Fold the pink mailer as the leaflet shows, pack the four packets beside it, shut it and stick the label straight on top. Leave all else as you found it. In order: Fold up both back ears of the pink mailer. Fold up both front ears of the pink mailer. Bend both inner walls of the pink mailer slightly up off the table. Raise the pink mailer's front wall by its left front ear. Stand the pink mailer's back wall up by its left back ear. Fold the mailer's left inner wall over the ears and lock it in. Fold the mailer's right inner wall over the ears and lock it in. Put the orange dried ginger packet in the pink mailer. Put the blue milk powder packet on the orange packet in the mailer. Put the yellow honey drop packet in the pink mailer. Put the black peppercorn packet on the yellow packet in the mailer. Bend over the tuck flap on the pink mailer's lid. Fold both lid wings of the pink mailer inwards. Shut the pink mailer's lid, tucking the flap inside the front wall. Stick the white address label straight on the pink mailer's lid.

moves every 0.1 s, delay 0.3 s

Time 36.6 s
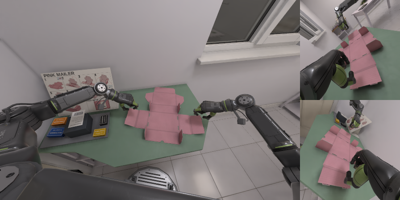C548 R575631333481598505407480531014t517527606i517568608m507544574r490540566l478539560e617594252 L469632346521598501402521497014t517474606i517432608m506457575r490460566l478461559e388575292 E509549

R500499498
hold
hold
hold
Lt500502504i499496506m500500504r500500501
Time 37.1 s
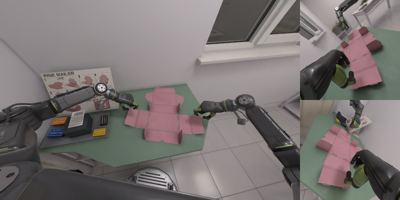C548 R575631332481598505407480531014t517526606i517568608m507544574r490540566l478539560e617594252 L469632346521598501402521497015t517474606i517432608m506457575r490460566l478461559e388575292 E509549

Lt501512514i499485515m499497520r500502512l501502506
Lt500526518i501471517m498475542r498493537l501500525
Lt499533512i503468509m498451544r497454553l497477546
Lt499526504i505479502m499442529r495436542l492442539
Lt498513499i504491498r499443518l492438517
Lt498506499m500480501r502476501l497460498
Lm500494499r502489498l500483494
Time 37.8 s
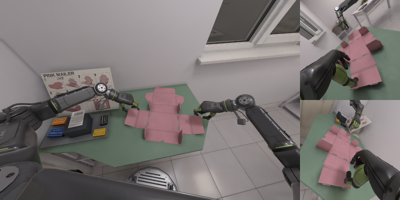C548 R575631332481598505407480531014t517526606i517568608m507544574r490540566l478539560e617594252 L469632346521598501402521497064t517498624i518403626m504436616r488452604l479461586e388575292 E509549

R500499499 Li500497499
Lr500495499l500497498
Rt500498504i499503506m499500504r500499501
Rt500488514i499515515m499501520r500498512l501499504
Rt500475518i501529517m498522542r498509538l501501526
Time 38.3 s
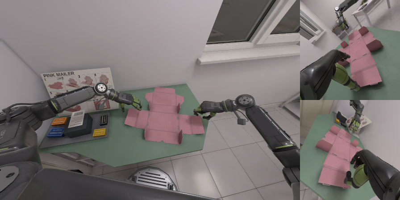C548 R575631332481598505407480531014t517526606i517568608m507544574r490540566l478539560e617594252 L469632346521598501402521497096t515512623i521397625m504394625r488394622l472397603e388575292 E509549

Rt499467513i505532509m498555545r497539553l497524546
Rt500474504m499554529r496565541l492559540 Ll499496498
Rt498486499i503509498m500537508r499551519l492562517
Rt498494499m500518500r501527501l497539498
Rr501512498l500515493
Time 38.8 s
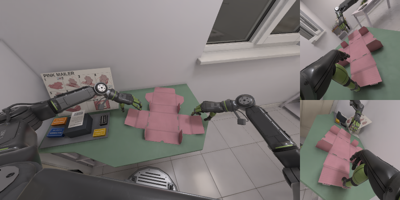C548 R575631332481598505407480531076t517498625i519601625m504577623r488560615l478548598e617594252 L469632346521598501402521497096t515512623i521396625m504394625r488393622l473399604e388575292 E509549

Rl500507496
Rt500499500r500506499
R499499499t500506502i500494502m500496500r500496500l500499501 Lt500491502i500504501m500505501r500505500l500503502
R488497500500498498500r500496500 L504497494500501501500t500483501i500512500m500513500r500512500l500509505
R476495501500497496500t500506501m500496500r500496500 L508495488500502502500t500484501i500511500
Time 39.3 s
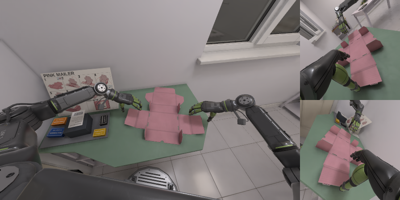C548 R575631332481598505407480531096t515488623i521606624m504606626r488606622l472603603e617594252 L469632346521598501402521497096t515512623i521396625m504394625r488393622l472395602e388575292 E509549

R470494501499497495500t500502501m500501500r500497500l500497501 L510494485501502503500t500489500i500508499m500511500r500511500l501509504
R469494501499497495500t500507502i500495501m500499500r500498500l500498501 L510493484501502503500t500488500i500509499m500512500r500512500l501510503
R470494501499497495500t500501500i500499500 L510494483500503503500t500487500i500512500m500512500r500512500l500510502
R470494501499497495500t500508501i500497501m500497500 L511496483500503503500t500487500i500512500m500512500r500511500l500513501e501494504
R470494501499497495500t500513501i500495501m500496500 L512497483500502503500t500490500i500512500m500512500r500512500l500513500
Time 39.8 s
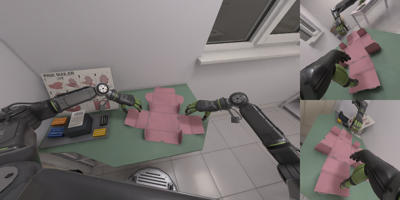C548 R565630333486599504405486528091t515495625i521600626m504602626r488600622l472600605e614594257 L473630341517598501402517499071t515495624i521409625m504408625r488407622l472406607e388574292 E509549

R470495501499497495500t500496499i500501499m500498500 L512497482500502503500t500492500i500512500m500512500r500512500l500512500
R470497501499497495500 L512498481500503503500t501495499i500504500m500502500r500507500l500505500
R469498500499497495500 L513497482500503503500t500499500i500503500m500503500l500503500
R472502500499497496500 L513497482500502503500t501496499i500503499m500502499r500503500l500502500
R475508501499498497500i500501500 L512498481500502503500t501483496i500511498m500507498
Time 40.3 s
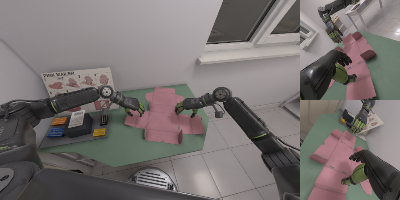C548 R549627334496600501403496522080t515502626i521595626m504599625r488600622l472600605e608595267 L479629332512599501401512504035t515478625i521428625m504428625r488426622l472426609e389572294 E509549

R477514501499498498500 L512498482500503503500t500497500i500502500m500501500
R478517501500498498500 L513497482501503503500t501490498i500505499m500503500
R481520501 L513497482501503503500t499509502i500495501m500499501
R484522501 L512497482500502503500
R486524501 L512498482500502503500i500496501
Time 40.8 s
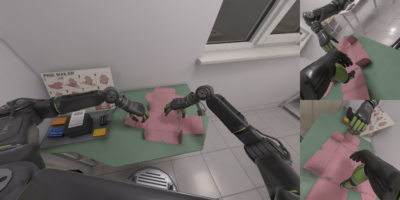C548 R535632335503600499402503518089t515495625i521599625m504599625r488600622l472600605e599598274 L486628322506600500401506509021t516468623i521434625m504431625r488430622l472428609e392572297 E509549

R486524500 L512498482500503503500
R491515500 L508498488500502502500
hold
hold
hold
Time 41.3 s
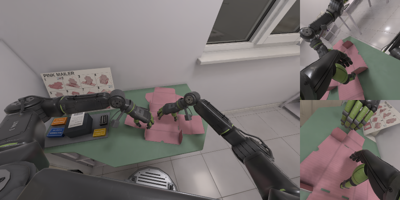C548 R526645336504600499402504517089t515495625i521599625m504599625r488600622l472600605e592603275 L492627313500600501401500514030t515475624i521431625m504431625r488430622l472428609e396573301 E509549

L501499499
hold
hold
R501499500
hold
L500499499
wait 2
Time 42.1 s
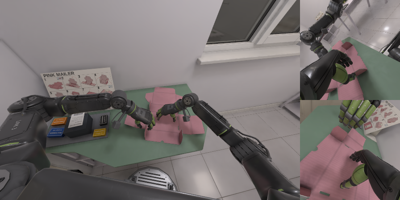C548 R526645336504600499402504517089t515495625i521599625m504599625r488600622l472600605e592603275 L492627313500600501401500514030t515475624i521431625m504431625r488430622l472428609e396573301 E509549

R500509499 L500511499
R500519499 L500523499
R500519499 L501526499
R500512499 L500523499e503507499
R502513498 L500520499
R503516498m499503501 L500517500
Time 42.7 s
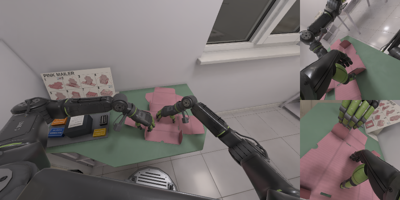C548 R526650336503600499402503517088t515495625i521599625m505598625r488600622l472600605e591604274 L492635313500600501401500514030t515475624i521431625m504431625r488430622l472428609e397577300 E509549

R503516498m499504502 L500511500
Rm498505502
Rm498505503
Rm498506503
Rm497507503
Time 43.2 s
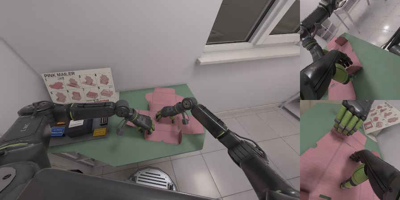C548 R526651338499600501401499517088t515494624i521599625m505596624r488600622l472600605e591605274 L492643313500600501401500514030t515475624i521431625m504431625r488430622l472428609e398579301 E509549

hold
Rm497508503 L500500502
Rm497509503 L500500503
Rm497510503
Rm496510502 L500500502
Rm496511502
Rm496511502
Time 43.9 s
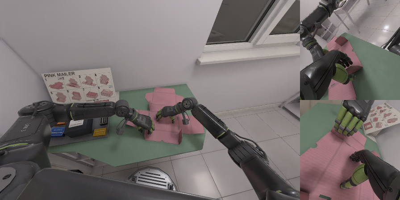C548 R526651338499600502401498517088t515494624i521599625m505596625r488600622l472600605e591606274 L492643314500600501401500514030t515475624i521431625m504431625r488430622l472428609e398579301 E509549

Rm496512502 Lt500495500i500504500m500505500r500505500l500505500
hold
Rm495513501 Li500505500m500505500r500505500l500505500
Rm495513501 Lt500496500i500505500m500505500r500505500l500505500
Rm495514501 Li500505500m500505500r500505500l500505500
Rt499499500 Lt500497500i500505500m500505500r500505500l500505500
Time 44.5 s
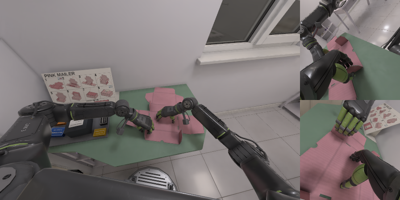C548 R526651338498600502401498517088t515495625i521599625m505597626r488600622l472600605e591606274 L492643314500600501401500514021t515471624i521435625m504436625r488435622l472433609e398579301 E509549

Rm495515500 Lt500497500i500505500m500505500r500506500l500505500
Lt500496500i500505500m500505500r500505500l500505500
Rm495515500 Lt500496500i500505500m500505500r500506500l501505500
Rt500499499m495515500 Lt500496500i500505500m500505500r500506500l501505500
Rm495516500 Lt500496500i500505500m500505500l500505500
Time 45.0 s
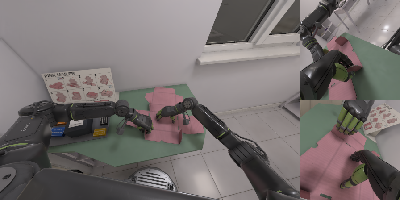C548 R526651338498600502401498517089t515494625i521599625m504598625r488600622l472600605e591606274 L492643314500600501401500514009t515466624i521442625m504443625r488443622l472441609e398579301 E509549

Lt500496500i500504500
Lt500497499i500502499m500501499r500504499l500505500
Rm494516499 L500499503t501488495i499506497m500502498
L500497505501500500500t502479491i499510495m500504497
Rt501501500m494516499 L500496507t503476490i499511495m500506497r500504498
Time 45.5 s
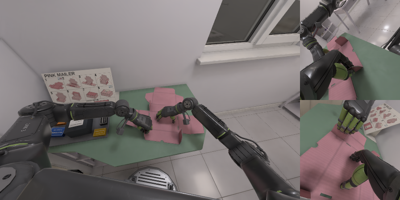C548 R526651338498600502401498517090t515494624i521599625m504598625r488600622l472600605e591606274 L492643314500600501401500514001t515463625i521448626m504448626r488449622l472448609e398579301 E509549

Rt500502501m497507500 L500495508501500500500l500501500
Rm498503501 L501494509502500499500r501505497
Rt500502501m499501501 L501494511503500499500i499511495r501506497
Rt500504501i500498500m502501501 L501494513503499500500t502478491
Rt500509502i500496501m503496502 L502495515503499500500
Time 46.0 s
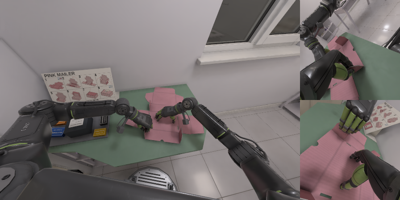C548 R526651338499600501402499517096t515493624i521600625m501609624r488600622l472600605e591606274 L493641316500600502401500514000t516461624i521449625m504448625r487449622l472451609e398579302 E509549

Rt500515502i500493502m504493502 L502495516504500499500
Rt500517502i500491502m503492502 L502497518504500499500
Rt500519502i500490502 L503499519504499499500t499478490i500510496
Rt500518502m503492502 L503501518504499499500
L503503518504500500500
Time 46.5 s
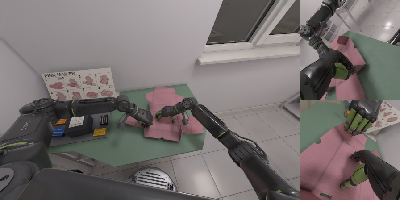C548 R526651338500600502402500518093t515496625i521599626m501609624r488600622l472600605e591605274 L493640323501600507401500515000t517462624i520449624m504449625r486450622l472451609e400578303 E509549

Rt501514501 L502506517504500500500
L502508517504499500500t497479491i499511495m501507496r501502499
L502510515504499499500
L501511514504500499500
L501512513504500500500
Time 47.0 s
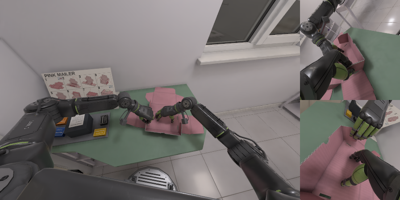C548 R526651338501600501402500518087t515501626i521598626m501608624r488600622l472600605e591605275 L495641331502599513401500514000t517460623i521448625m503447626r488454620l472451609e402579304 E509549

Rt500511501i499492501 L501514511t499481492m501509495
L501513509
Rt500510501i499493501 L500509505
Rm503494502
Rt500509501
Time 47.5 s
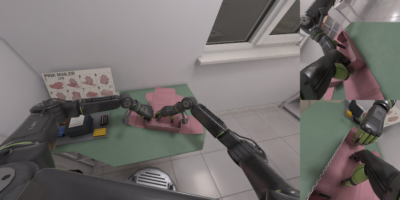C548 R526651338501600501402500518087t515501626i521598626m501608624r488600622l472600605e591605275 L495646336503598517401500514000t515460623i521448625m504447626r488454620l472451609e404581305 E509549

Ri499494501
Rt500508501 Lt500488495i499507497m500505497
Lt500498500i500501500m500501500
Lt500502500i500498500m500498500r500498500l500498500
Lt500504500i500496500m500496500r500496500l500496500
Lt500508500i500491500m500492499r499488501l500492500
Lt500514501i500486500m500487500r500484501l500480500
Lt501509501i500489500r500488501l500484500
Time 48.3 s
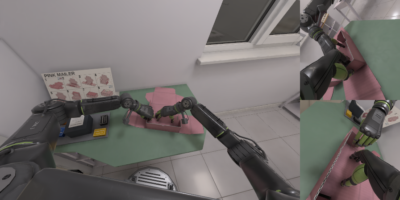C548 R525651338501600501402500518087t515500626i521598626m501608624r488600622l472600605e591605274 L495647337502598518401500514003t514463624i521446625m504445626r488452620l472449609e405582305 E509549

Li500494500m500494500r500490501
Lr500494501l501496500
hold
L500491499r500498500l500499500
L500470497499500500500e495484504
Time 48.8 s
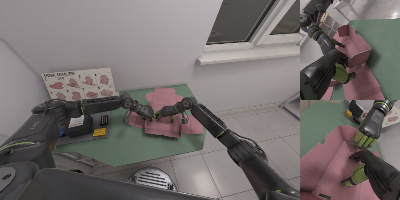C548 R525651338501600501402500518087t515500626i522598626m501608624r488600622l472600605e591605274 L495647337502598518401500514026t515474624i521433625m504433625r488435621l472431609e405582305 E509549

L501457503
L503464519498500501500
L505476536
L507488547
L508497551499500500500
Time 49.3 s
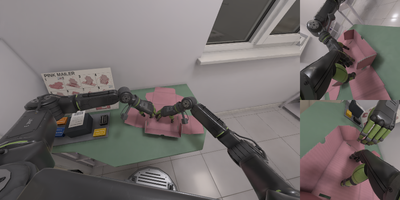C548 R526651338501600501402500518087t515500626i521598626m501608624r488600622l472600605e591605275 L496633340502599516401500514026t515474624i521433625m504433625r488432622l472430609e404575307 E509549

L508501552
L507506544500500500500
L504518528500500500500e525506507
L502527513e516509502
L500528504
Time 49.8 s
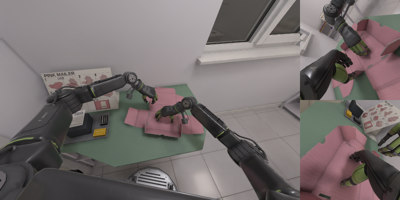C548 R525651338501600501402500518087t515500626i522598626m502608624r488600622l472600605e591605274 L499631365502599514401500514026t515474624i521433625m504433625r488432622l472430609e420575315 E509549

L500521500
L500510500
hold
hold
hold
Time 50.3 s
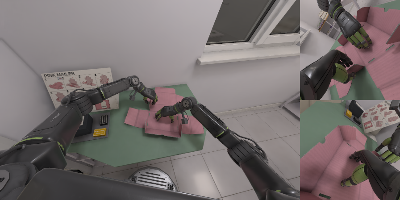C548 R525651338501600501402500518087t515500626i522598626m502608624r488600622l472600605e591605274 L499643369502599514401500514026t515474624i521433625m504433625r488432622l472430609e426580315 E509549

hold
hold
L500500499
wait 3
Lt500495500i500504500m500505500r500505500l500505500
hold
Lt500495500i500504500m500505500r500505500l500505500
Lt500496500i500504500m500505500r500505500l500506500
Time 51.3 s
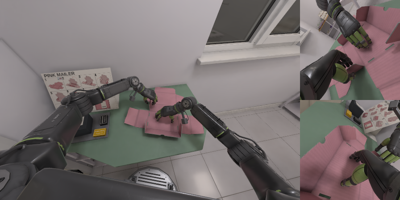C548 R525651338501600501402500518087t515500626i522598626m502608624r488600622l472600605e591605274 L499643369502599514401500514025t515473624i521433625m504434625r487433622l472431609e425580315 E509549

Lt500496500i500504500m500505500r500505500l500506500
Lt499496500i500504500m500505500r500505500l500506500
Lt499496500i500505500m500505500r500505500l501506500
Lt500495500i500505500m500505500r500505500l501506500
Lt500495500i500505500m500505500r500505500l500505500
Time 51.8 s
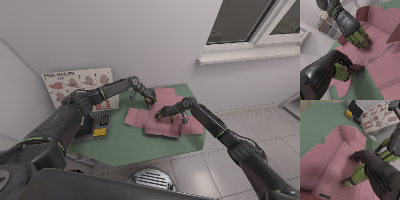C548 R525651338501600501402500518087t515500626i522598626m502608624r488600622l472600605e591605274 L499643369502599514401500514010t515466624i521440625m504442625r487441622l472440609e426580315 E509549

Lt500495500i500505500m500505500r500505500
L501499499t500500499i500505500m500501500
L500498497501500500500t501491497i500503499m500502499r500502499l500503500
L499497496t502481492i500506496m500504497r501503499
L499496494502500500500t504472488i499510494m500507496r501504498
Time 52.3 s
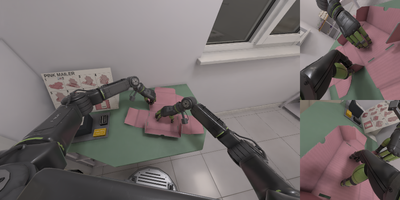C548 R525651338501600501402500518087t515500626i522598626m502608624r488600622l472600605e591605274 L499643369502599515401500514001t515463625i521447626m504447626r487448622l472447609e426580315 E509549

L500495492502500499500i499511495r501504498
L500494491502500499500t504475489
L499494489502500500500
L499494487503499500500r500503499
L499494485503500499500
